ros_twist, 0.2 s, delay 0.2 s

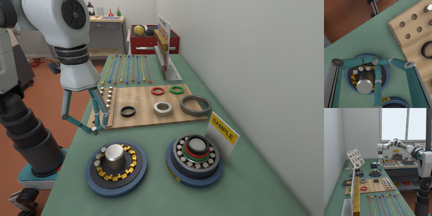R 485 -245 949, -1 1 -100, 81 59 0, 9, tips 0 -20 200, 5 4 199, -6 4 200. Base. Camera 657 -576 1270, 5 80 -60, 100 -4 3

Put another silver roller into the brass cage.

twist: {linear: {x: 0.051, y: -0.148, z: -0.060}, angular: {x: 0.00, y: 0.01, z: 0.15}}
gripper: {position: 0.000}
thumb: {thumb_x: 0.000, thumb_y: 0.000, thumb_z: 0.000}
index: {index_x: 0.000, index_y: 0.000, index_z: 0.000}
middle: {middle_x: 0.000, middle_y: 0.000, middle_z: 0.000}
cmd_vel: {linear: {x: 0.000, y: 0.000}, angular: {z: 0.00}}
